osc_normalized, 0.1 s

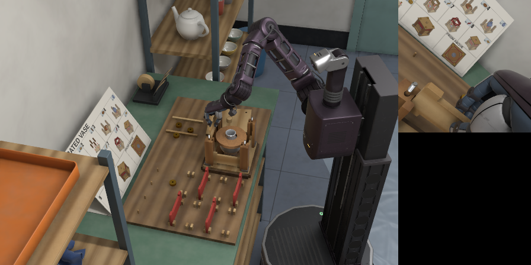R 469 -91 185, 3 -1 -100, 91 -41 4, 3, tips 13 30 105, 20 45 105, 5 47 105, -9 36 47, -18 35 42. Base. Camera 643 1374 1468, -6 -74 -67, -99 12 -4

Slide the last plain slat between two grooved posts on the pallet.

[0.002, -0.002, -0.062, 0.006, 0.008, -0.002, 1.00, 0.000, 0.000, 0.000, 0.000, 0.000, 0.000, 0.000, 0.000, 0.000, 0.000, 0.000, 0.000, 0.000, 0.000, 0.000, 0.000, 0.000, 0.000]
